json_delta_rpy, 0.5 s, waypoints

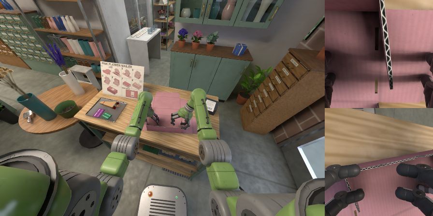R 513 -59 83, -25 37 -90, 12 93 35, 44, tips 19 -30 131, 18 30 131, -18 30 131, -18 -28 129. L 573 157 14, -1 0 -100, 0 100 0, 126, tips 18 74 147, 18 -75 146, -18 -75 146, -18 75 146. Base. Camera 105 6 731, 65 6 -76, 9 -100 0

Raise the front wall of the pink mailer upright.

{"right": {"position": {"x": 2.2, "y": 2.0, "z": -5.6}, "rotation": {"roll": 0.5, "pitch": 0.2, "yaw": -0.1}, "index": {"index_x": 0.0, "index_y": 0.2, "index_z": 0.1}, "middle": {"middle_x": 0.0, "middle_y": 0.3, "middle_z": 0.1}, "ring": {"ring_x": 0.0, "ring_y": -5.3, "ring_z": 3.9}}, "left": {"position": {"x": -3.5, "y": 1.1, "z": 14.7}, "rotation": {"roll": 0.0, "pitch": 1.4, "yaw": -1.2}, "thumb": {"thumb_x": -0.2, "thumb_y": -2.1, "thumb_z": 0.6}, "index": {"index_x": 0.0, "index_y": 1.7, "index_z": 1.0}, "middle": {"middle_x": 0.0, "middle_y": 3.6, "middle_z": 1.2}, "ring": {"ring_x": 0.0, "ring_y": -1.7, "ring_z": 0.9}}, "base": {"forward": 0.0, "left": 0.1, "turn_left": 0.0}}
